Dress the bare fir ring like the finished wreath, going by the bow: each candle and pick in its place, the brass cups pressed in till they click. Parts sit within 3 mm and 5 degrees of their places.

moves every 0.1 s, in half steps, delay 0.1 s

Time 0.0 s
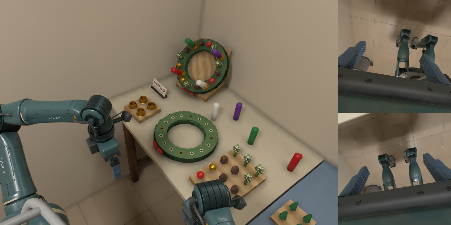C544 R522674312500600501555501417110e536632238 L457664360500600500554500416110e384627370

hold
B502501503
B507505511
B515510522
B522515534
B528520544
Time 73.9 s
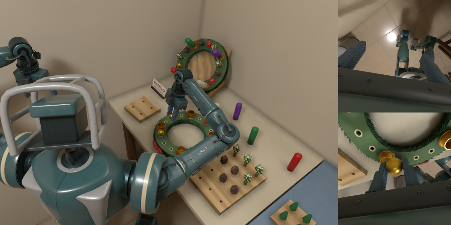C544 R500705459478597487548499413030e549672404 L377664436500600500598500482110e320627389

R473544554503494499500
R486544529
R495536511
R501520503
hold
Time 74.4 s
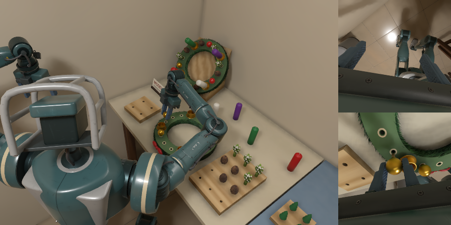C544 R496714467479597488551500414030e544675409 L377664436500600500598500482110e320627389

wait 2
R500502500
R498506499
R497510498
R499512497
R501510498
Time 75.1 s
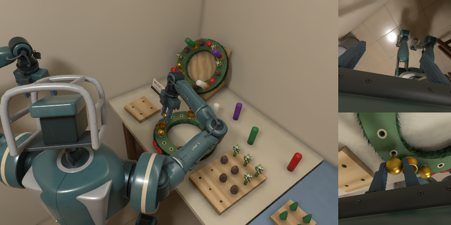C544 R495716466479597488551500414030e544676409 L377664436500600500598500482110e320627389

R500510500
R499510502
R500510500
R500510500
R500510500
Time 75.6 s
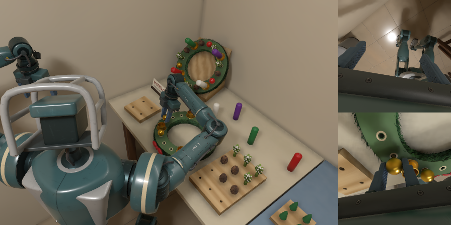C544 R495719466479597488551500414030e544677408 L377664436500600500598500482110e320627389

R500510500
R500510500
R500508500
hold
hold
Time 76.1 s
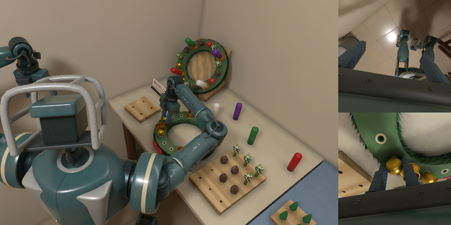C544 R495721466479597488551500414030e544678408 L377664436500600500598500482110e320627389

R500502500500500500510
R500502500500500500508
hold
hold
R500494500
R500486500
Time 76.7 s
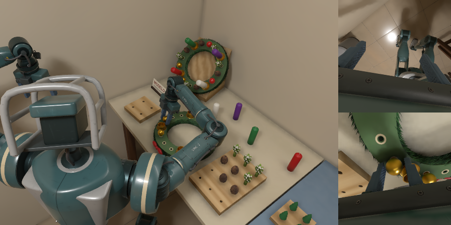C544 R495721466479597488551500414038e544678408 L377664436500600500598500482110e320627389

R500472500
R500460500
R510454492
R526452478501502498500
R546460458502504497500
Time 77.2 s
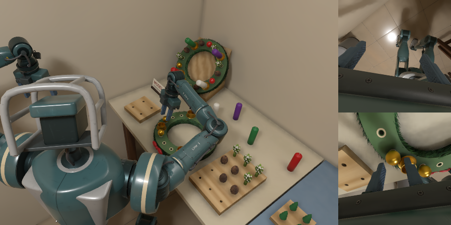C544 R497712465479597488551500414038e546674407 L377664436500600500598500482110e320627389

R565472442502506494500
R579484432502508494500
R581490428503510492500
R582492427503510492508
R579492427503510492500
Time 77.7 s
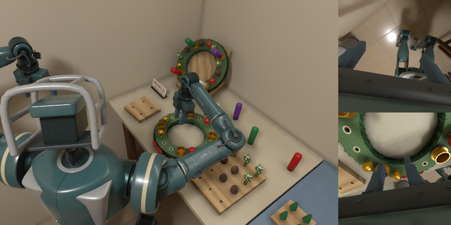C544 R516706448484598492544500410038e561673387 L377664436500600500598500482110e320627389

R581492428504510490500
R581492428504510490500
R581492428504510490500
R581492428502510489500
R581492428501510491500
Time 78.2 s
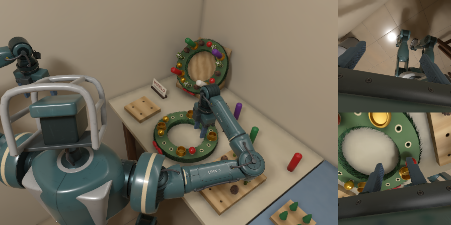C544 R538703429492600498535501406046e569673361 L377664436500600500598500482110e320627389

R581494428503510492500
R576500432503508492500
R564508441502506494500
R548516457500504496500
R528524475499502497500
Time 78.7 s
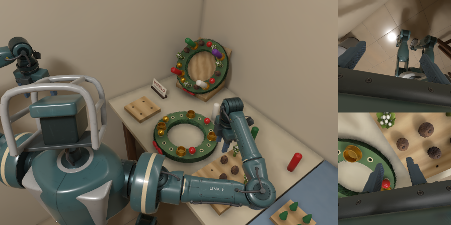C544 R558704411499600500528501404046e568673339 L377664436500600500598500482110e320627389

R512522489498502499500
hold
hold
hold
R499522502
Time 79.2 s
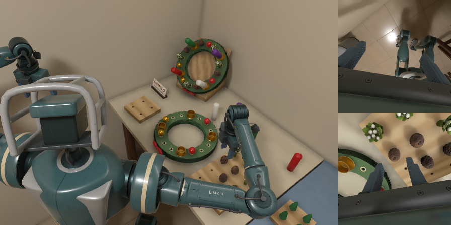C544 R561707409500600500527500404046e568673337 L377664436500600500598500482110e320627389

R499544502
R500560500
R500564500
R498548499
R500524500
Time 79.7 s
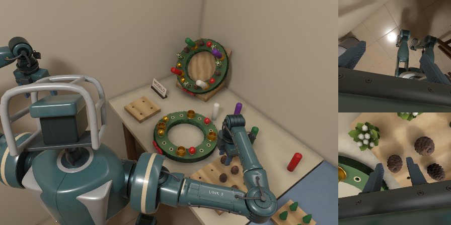C544 R560721409500600500527500404046e567673334 L377664436500600500598500482110e320627389

R500508500
hold
hold
R500500500500500500481
hold
hold
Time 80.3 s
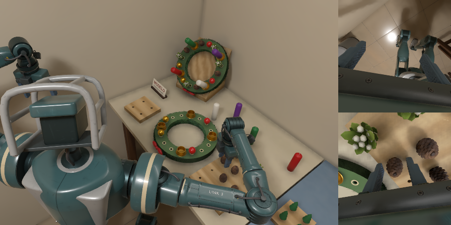C544 R560722409500600500527500404038e567673334 L377664436500600500598500482110e320627389

hold
hold
R500500500500500500497
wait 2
R500490500
R500478500
R500464500
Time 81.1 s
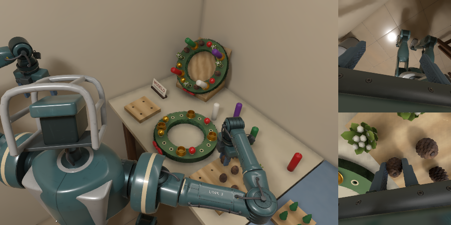C544 R560721409500600500527500404029e567673334 L377664436500600500598500482110e320627389

R498456503
R487454520
R474460540
R462472563
R451482580e506498594 Le500498500
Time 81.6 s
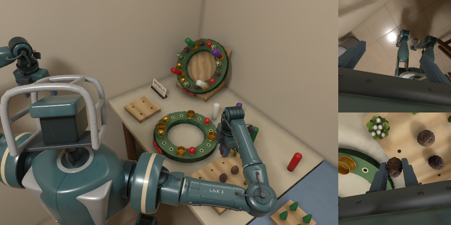C544 R557710415500600500527500404029e569674345 L377664436500600500598500482110e320627389

R443492589
R442494591501500498500
R442500591
R444498592
R444498592
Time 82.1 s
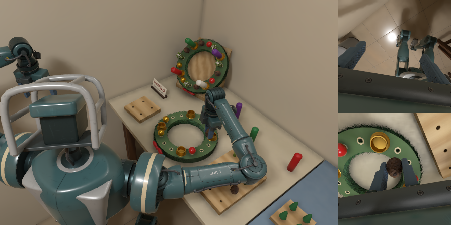C544 R541708439500600500527500404029e566673374 L377664436500600500598500482110e320627389

R443498589
R442498591
R443498589
R446500589
R447504587
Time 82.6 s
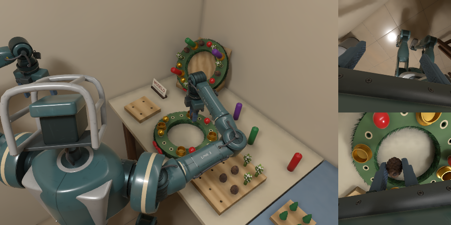C544 R526707464500600499527499404029e553672399 L377664436500600500598500482110e320627389

R454514575
R463524557
R480532535
R494530513
R501518503
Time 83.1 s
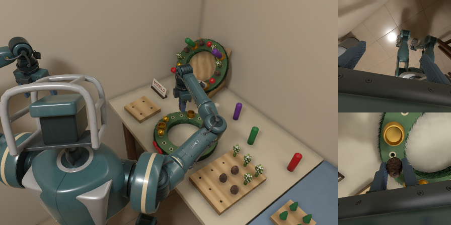C544 R516713479500600499527500404029e542673410 L377664436500600500598500482110e320627389

R500506500501500498500
hold
hold
hold
R502504501
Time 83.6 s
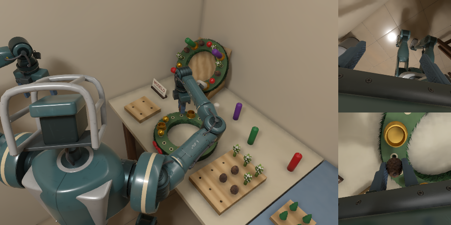C544 R516714479500600500527500404029e543673410 L377664436500600500598500482110e320627389

R501510503
R499512502
R500510500
R500510500
R500510500
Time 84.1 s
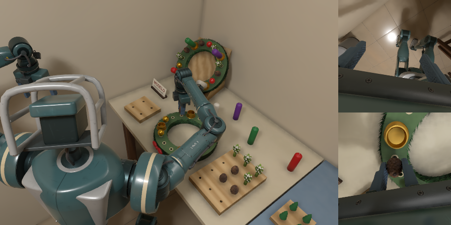C544 R516717480500600500527500404029e543675410 L377664436500600500598500482110e320627389

R500510500
R500510500
R500510500
R500510500
R500510500
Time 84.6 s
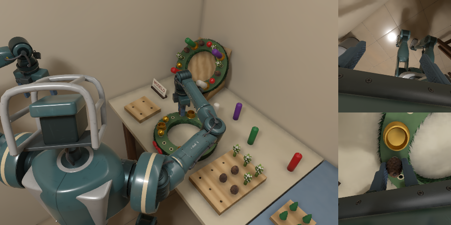C544 R516720480500600500527500404029e543676410 L377664436500600500598500482110e320627389

R500508500
R500504500
R500502500
hold
hold
R500502500500500500510
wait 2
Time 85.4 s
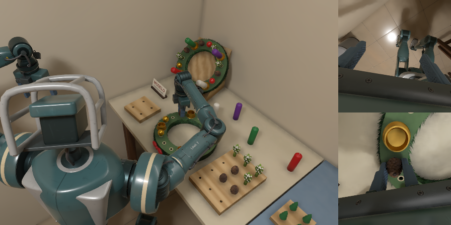C544 R516721480500600500527500404036e543676410 L377664436500600500598500482110e320627389

hold
R500494500
R500482500
R500466500
R500450500
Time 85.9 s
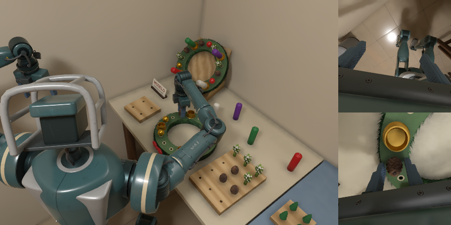C544 R516718480500600500527500404039e543675410 L377664436500600500598500482110e320627389

R505446489
R513450473
R524464447500504500500
R536476425e558480435
R541486413499506502500e563482424
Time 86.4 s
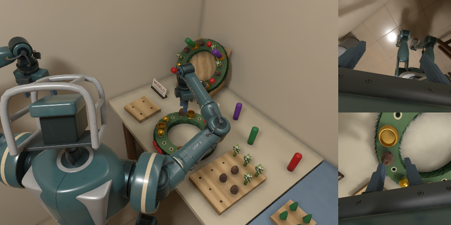C544 R520706471500600501525500403039e551669402 L377664436500600500598500482110e320627389

R543492406499508502500e560494417
R543496406499506502500e554498411
R545498403498506499500e547508411
R545496403498508499507e540506407
R544496405499508502500
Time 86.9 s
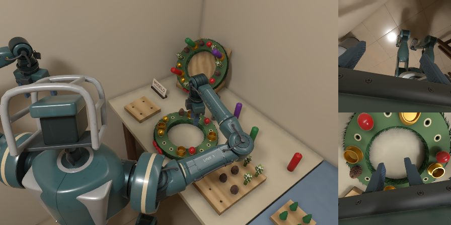C544 R532704446501600501520501402040e564669378 L377664436500600500598500482110e320627389

R544496405499508502500
R543496406497508501500
R544496405498508499500
R543496406500506500500
R544496405499508502500
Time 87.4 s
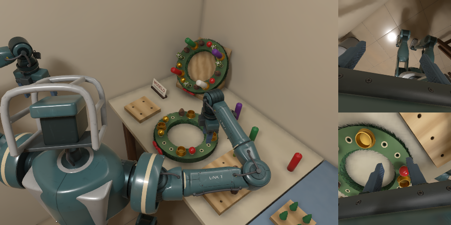C544 R544703421500600501512501401046e569672350 L377664436500600500598500482110e320627389

R544496405499508502500
R543496406498506499500
R544496405498506499500
R543496406499508502500e469500400
R543498406499508502500e457484397 Le497498501
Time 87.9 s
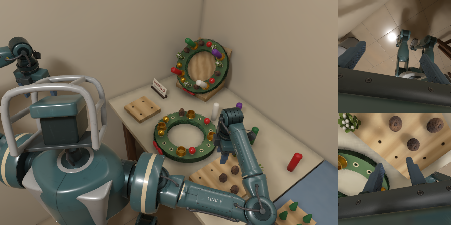C544 R556702395500600501506501400046e563675322 L377664436500600500598500482110e320627389

R540504414e450474404
R536514425498504499500e448468417
R525520445e454464435
R514524471500502500500e469466463
R506518490e483474482
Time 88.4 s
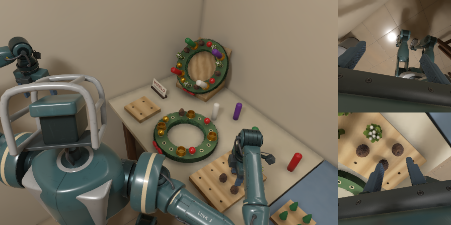C544 R565705375500600500501500400046e551666302 L377664436500600500598500482110e320627389

R502510497e493488493
Re498498499
R500500500
hold
R502510501
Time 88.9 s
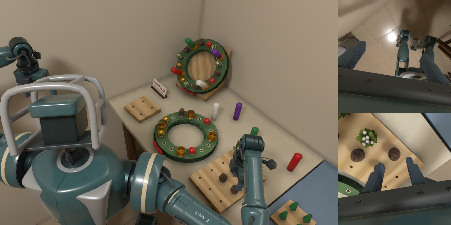C544 R565707374500600500501500400046e550665301 L377664436500600500598500482110e320627389

R502530501
R500552500
R500564500
R500556500
R500536500
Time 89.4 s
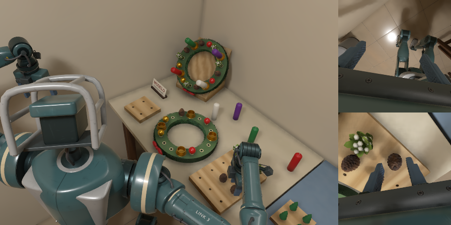C544 R565720375500600500501500400046e549665301 L377664436500600500598500482110e320627389

R500516500
R500506500
hold
hold
R500500500500500500481
hold
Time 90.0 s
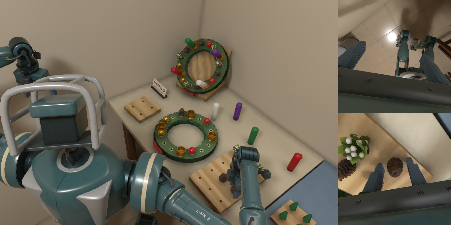C544 R565722375500600500501500400046e549664301 L377664436500600500598500482110e320627389

hold
hold
hold
hold
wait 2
R500490500e502510501
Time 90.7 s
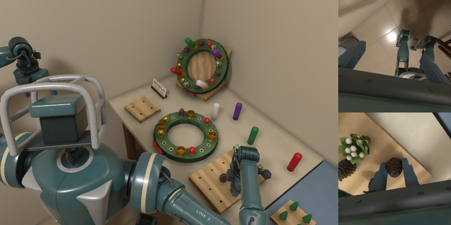C544 R565722375500600500501500400029e549664301 L377664436500600500598500482110e320627389

R500478500e502510501
R500466500
R496452502
R485438512
R472430525e518488523
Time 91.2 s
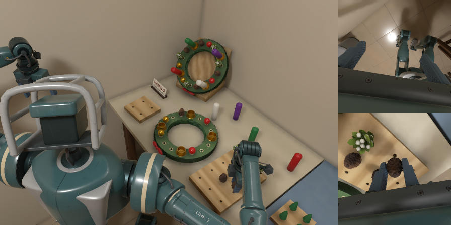C544 R564711376500600500501500400029e550665302 L377664436500600500598500482110e320627389

R452440543e527480539
R431458556
R420476565498500499500
R418486569
R417494571
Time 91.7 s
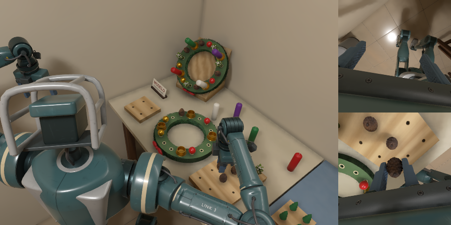C544 R546700390501600499501499400029e561664319 L377664436500600500598500482110e320627389

R417500568
R417504568
R418506569
R417508571503500499500e504544650
R415510569e491522634
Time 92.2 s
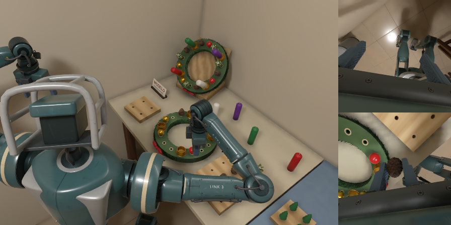C544 R523702409500600500501500400029e569677357 L377664436500600500598500482110e320627389

R418516566e479500619
R421526564e474486600
R438540553e475490572
R454548539e481504549
R475546520e493514519
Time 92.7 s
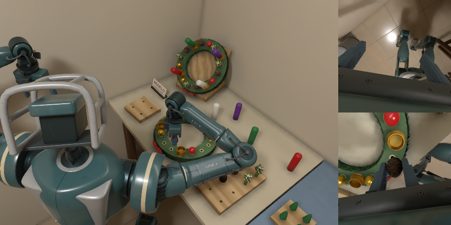C544 R505710424501600500501500400029e563676382 L377664436500600500598500482110e320627389

R491536506
R500518500
R500506500500500500500
hold
hold
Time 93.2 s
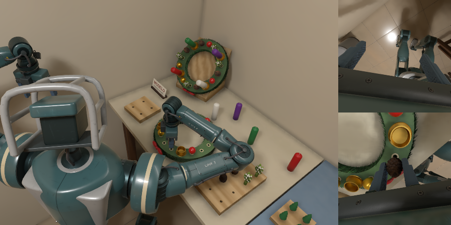C544 R504714425500600500501500400029e563678382 L377664436500600500598500482110e320627389

hold
R501504498
R501510498
R501512498
R500510500
R498508499
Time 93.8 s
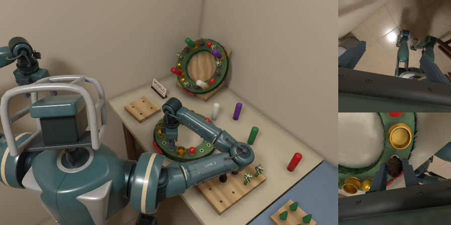C544 R504716424500600500501500400029e563679381 L377664436500600500598500482110e320627389

R498508499
R500508500
R502510501
R500510500
R500510500
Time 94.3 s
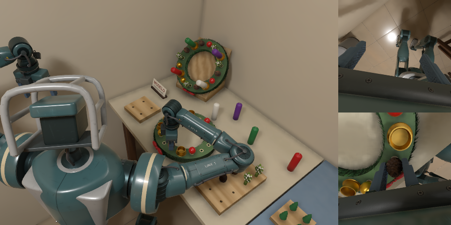C544 R504719424500600500501500400029e563680381 L377664436500600500598500482110e320627389

R500508500
R500508500
hold
R500502500
hold
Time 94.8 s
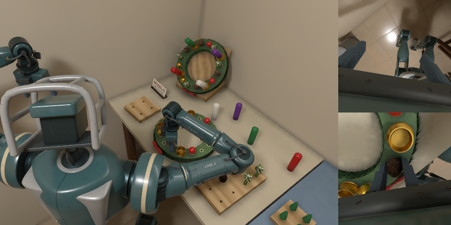C544 R504721424500600500501500400029e563680381 L377664436500600500598500482110e320627389

hold
R500500500500500500509
hold
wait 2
R500494500
R500484500
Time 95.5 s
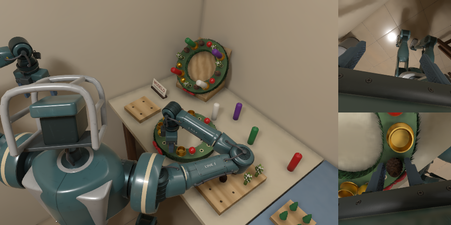C544 R504721424500600500501500400038e563680381 L377664436500600500598500482110e320627389

R500468500
R500452500
R509446494
R529450481
R552462462
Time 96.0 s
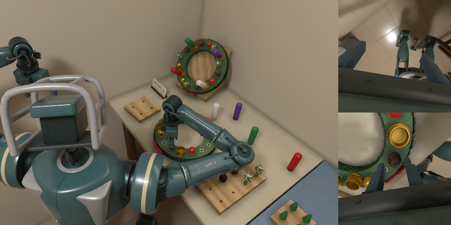C544 R505710423500600500501500400038e564676379 L377664436500600500598500482110e320627389

R572480446
R586490439499500502508
R590496437
R589498435
R589500435
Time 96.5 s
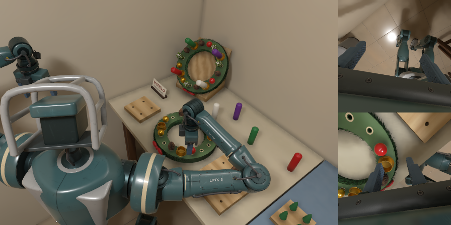C544 R526705408499600500501500400046e569673347 L377664436500600500598500482110e320627389

R591500435
R591500435
R585506438e466490400
R574516447e468498420
R554522461
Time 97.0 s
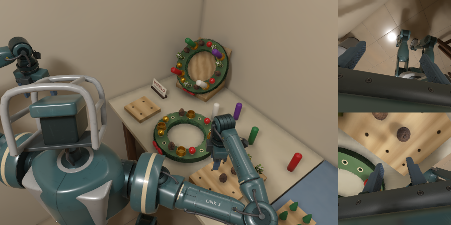C544 R550706391500600500501500400046e561670317 L377664436500600500598500482110e320627389

R531526477
R513522491
hold
R500502500
hold
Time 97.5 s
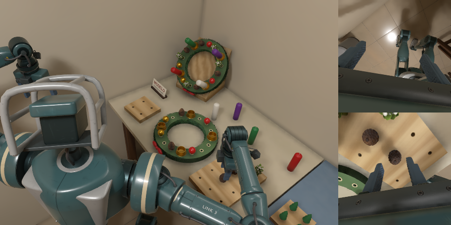C544 R556711387500600500501500400046e559670313 L377664436500600500598500482110e320627389

hold
R500514500
R498530499
R498542499
R500546500
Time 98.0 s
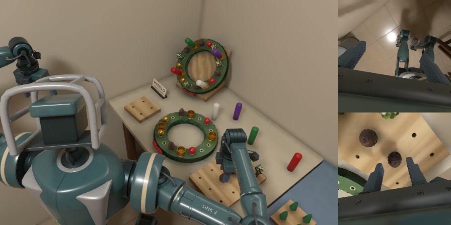C544 R556717387500600500501500400046e558669312 L377664436500600500598500482110e320627389

R500536500
R500522500
R500510500
hold
hold
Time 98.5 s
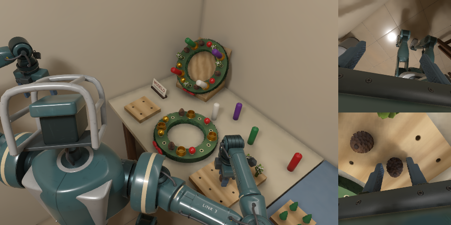C544 R556722387500600500501500400046e558668312 L377664436500600500598500482110e320627389

R500500500500500500480
hold
hold
hold
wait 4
R500490500
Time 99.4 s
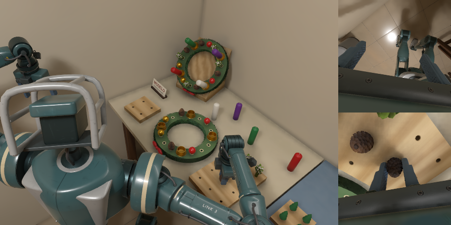C544 R556722387500600500501500400029e558668312 L377664436500600500598500482110e320627389

R500478500
R500464500
R498456503
R491454518e515510524
R482458536e526512545
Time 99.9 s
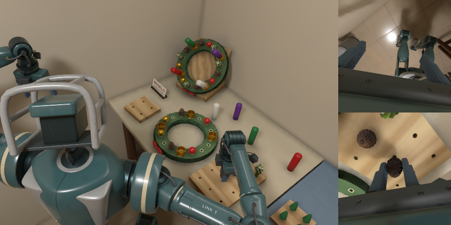C544 R556714388500600500501500400029e559669314 L377664436500600500598500482110e320627389

R472470558e535510572
R463480573
R459490583
R457496586
R456500584
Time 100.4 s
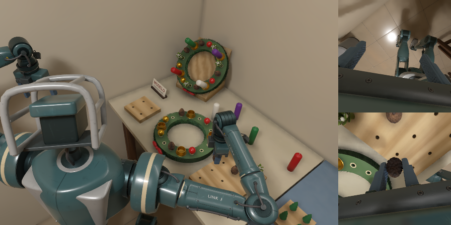C544 R547708406500600500501500400029e568672339 L377664436500600500598500482110e320627389

R458504580
R467516567
R475526550
R487528525
R496524507
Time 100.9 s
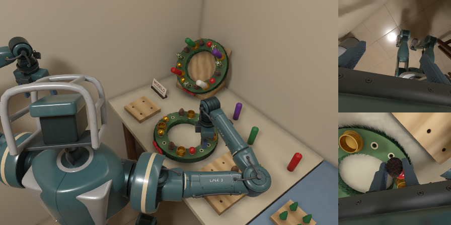C544 R537712423500600499501499400029e569676357 L377664436500600500598500482110e320627389

R500516500
hold
hold
hold
R500502500
R501506503
